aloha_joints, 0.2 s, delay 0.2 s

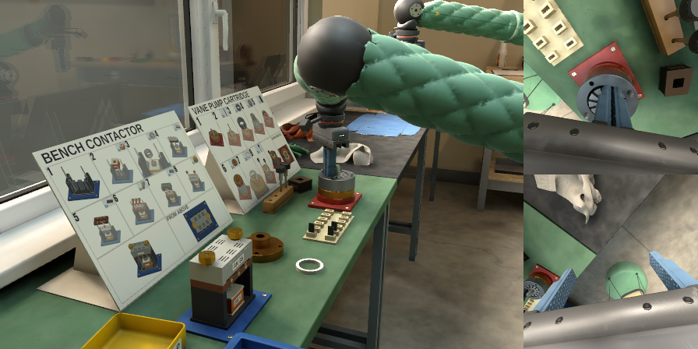R joints 117 48 -98 100 -70 98 -108, 756 -248 280, 0 1 -100, -32 -95 0, 110. L joints 118 40 -118 108 107 -75 123, 746 164 89, 0 0 -100, 89 -45 0, 3. Torso joints 464. Camera 51 1210 474, 63 -71 -30, -75 -66 -1
[2.057, 0.702, -2.064, 1.878, 1.873, -1.312, 2.150, 0.02, 2.047, 0.835, -1.711, 1.752, -1.222, 1.716, -1.891, 1.00, 0.464]

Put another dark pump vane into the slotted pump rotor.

[2.056, 0.702, -2.064, 1.878, 1.872, -1.311, 2.150, 0.12, 2.046, 0.835, -1.711, 1.752, -1.222, 1.716, -1.891, 1.00, 0.464]
